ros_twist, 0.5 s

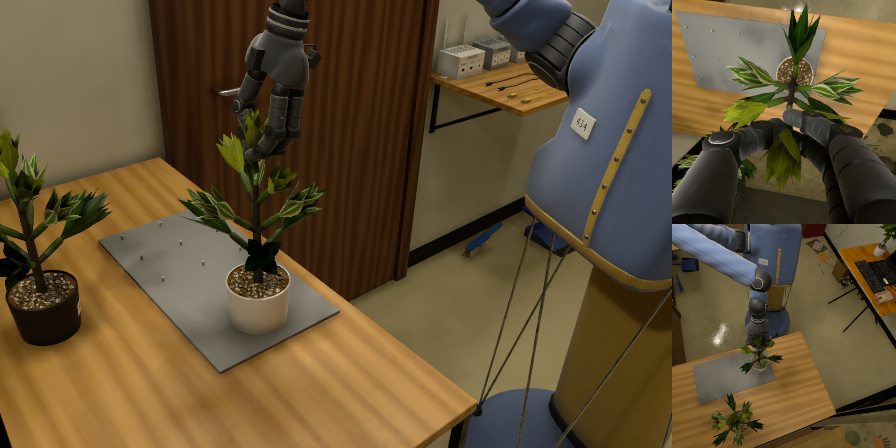R 792 -56 347, 26 0 -96, -37 92 -11, 0, tips 0 -11 176, 15 7 176, -15 12 178. Base. Camera 1019 827 772, -33 -78 -53, -93 36 4

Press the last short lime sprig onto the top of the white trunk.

twist: {linear: {x: 0.000, y: -0.002, z: -0.016}, angular: {x: 0.00, y: 0.00, z: 0.00}}
gripper: {position: 0.000}
thumb: {thumb_x: 0.000, thumb_y: 0.000, thumb_z: 0.000}
index: {index_x: 0.000, index_y: 0.000, index_z: 0.000}
middle: {middle_x: 0.000, middle_y: 0.000, middle_z: 0.000}
cmd_vel: {linear: {x: 0.000, y: 0.000}, angular: {z: 0.000}}
